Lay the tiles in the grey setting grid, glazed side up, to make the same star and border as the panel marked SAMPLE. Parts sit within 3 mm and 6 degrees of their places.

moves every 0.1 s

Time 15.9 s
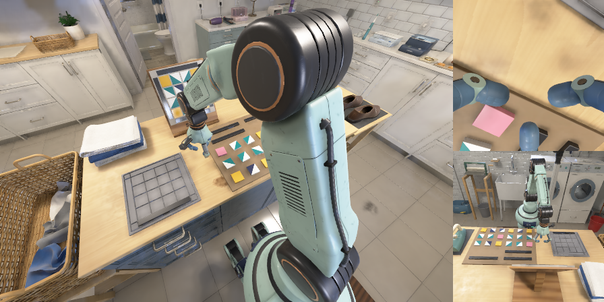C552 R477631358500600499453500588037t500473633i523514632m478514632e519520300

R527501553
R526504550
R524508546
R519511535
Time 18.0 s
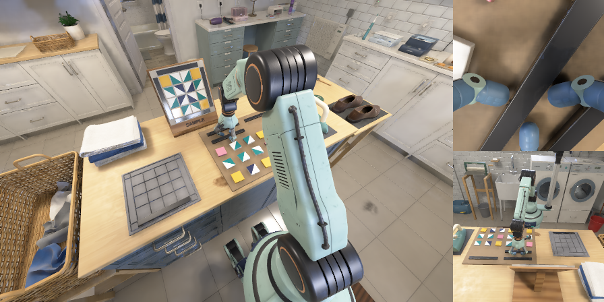C552 R504646391500600500453500588037t500473633i523514632m478514632e525535322

hold
R500500500
hold
Rt500506500i496497501m504497501
Rt500512500i490494501m510494501
Rt500512500i490494500m510494500
Rt500498499i497498499m503498499
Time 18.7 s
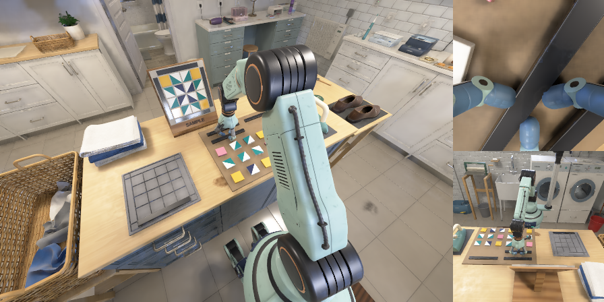C552 R504646391500600500453500588026t500479634i518511634m483511634e525535322

Rt500500496i499497496m501497496
Rt500503495i496496494m504495494
Rt500506496i494495494m506495494
hold
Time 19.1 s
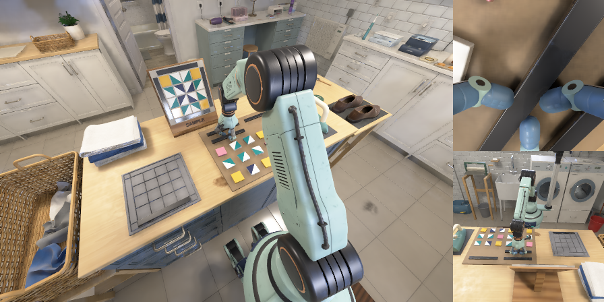C552 R504646391500600500453500588022t500478632i514510630m486510631e525535322

Rt500508497i495495497m505495497
Ri496495498
Ri497495499
R500499500
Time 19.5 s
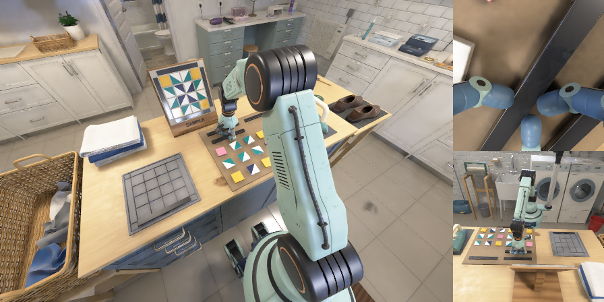C552 R504646391500600500453500588020t500478632i512510630m488510630e525535322

R499493500
R497485499i498494498m502494498
R486475492i496495496m504495496
R472470485
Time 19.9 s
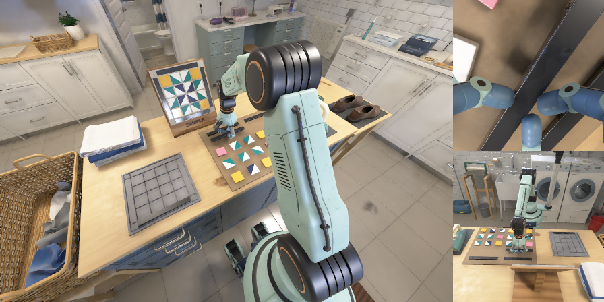C553 R501639389500600500453500588019t500478633i512510631m488510631e525532319

R460475479
R453485476
R450493474
R448497473
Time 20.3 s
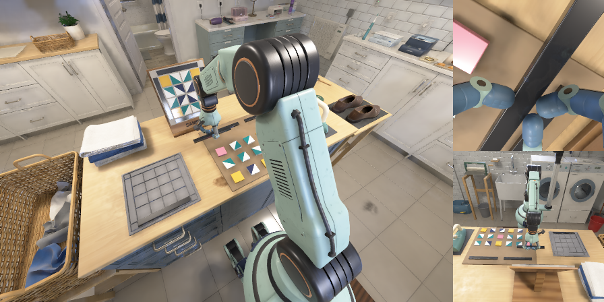C552 R482632379500600500453500588018t500478633i510510630m490510629e519529312

R447500472
R447501473
R447500473
R449500473
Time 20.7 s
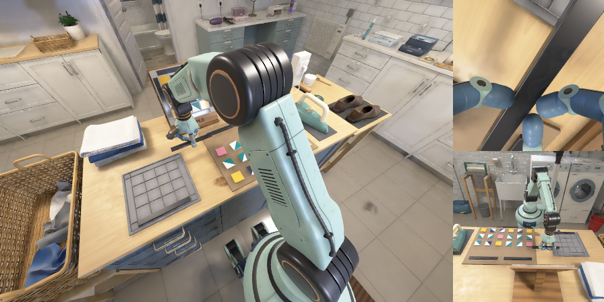C552 R458631367501600500453500588018t500478633i511510630m490510629e509531308

R449500472
R448501473
R448503473
R449506473
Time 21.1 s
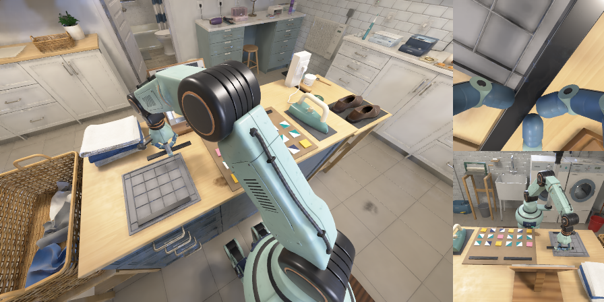C552 R435632355501600500453500588018t500478633i511510630m490510629e497536305

R453511474
R460516479
R474517487
R487515493
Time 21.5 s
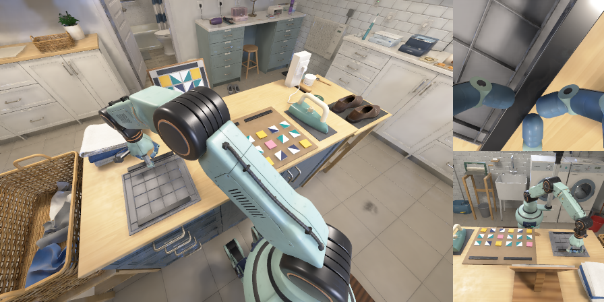C552 R418638346501600500453500588018t500478633i511510630m490510629e487546303

R495508497
hold
hold
hold
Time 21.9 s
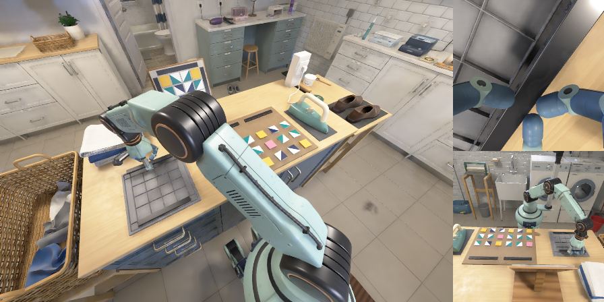C552 R417640346500600500453500588018t500478633i511510630m490510629e486547303

R502506501
R503511501
R502511501
R500507501
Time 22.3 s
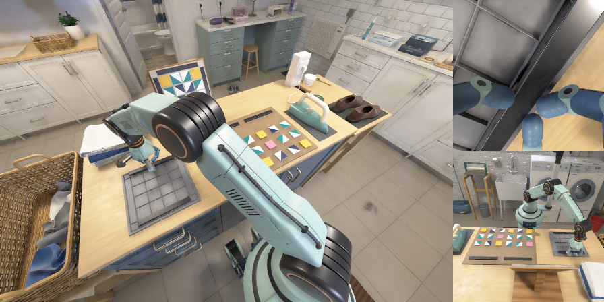C552 R418644346500600500453500588018t500478633i511510630m490510629e485548304

R500505500
R500503500
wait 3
R499500500
hold
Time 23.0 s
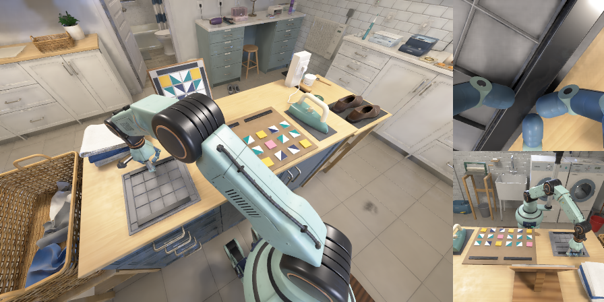C552 R417645346500600500453500588018t500478633i511510630m490510629e485549304

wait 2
Rt500506497i499496498m501496499
Rt500502498i504499500m496499501
Rt500497500i510503503m490503503
Rt500495500i512504503m488504503
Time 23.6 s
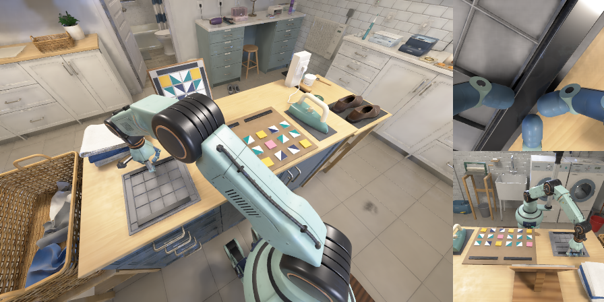C552 R417645346500600500453500588022t500478632i514511630m487511630e485549304

Ri511503503m488503503
Ri506501501m494501501
Ri502500500
hold
hold
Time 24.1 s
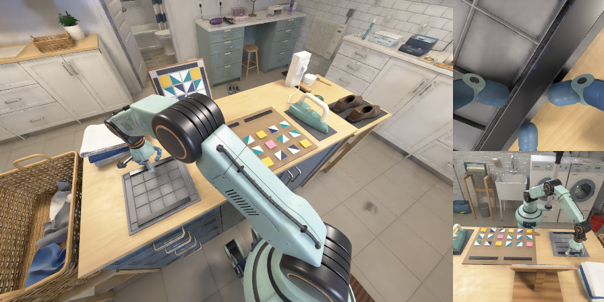C552 R417645346500600500453500588037t500473632i523513633m477513633e485549304

R500499500
hold
R500499500
R500494501
